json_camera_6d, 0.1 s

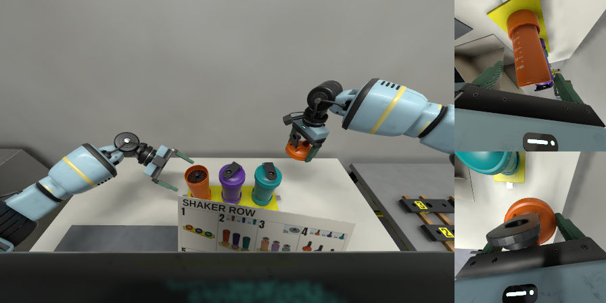R 274 -9 574, 0 71 71, -28 -68 68, 95. L -167 87 570, 79 52 32, 43 -85 32, 104. Base. Camera 616, 0 -71 -71
{"right": {"position": [0.274, -0.009, 0.574], "rotation": [-0.960, 0.196, -0.200, -0.281, -0.678, 0.679], "gripper": 0.095}, "left": {"position": [-0.167, 0.087, 0.570], "rotation": [-0.434, 0.114, 0.894, 0.430, -0.846, 0.316], "gripper": 0.104}, "base": [0.000, 0.000, 0.000]}

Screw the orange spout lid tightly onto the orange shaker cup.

{"right": {"position": [0.219, -0.035, 0.558], "rotation": [-0.785, 0.437, -0.440, -0.620, -0.554, 0.556], "gripper": 0.078}, "left": {"position": [-0.170, 0.103, 0.586], "rotation": [-0.317, 0.442, 0.839, 0.252, -0.814, 0.524], "gripper": 0.104}, "base": [0.000, 0.000, 0.000]}
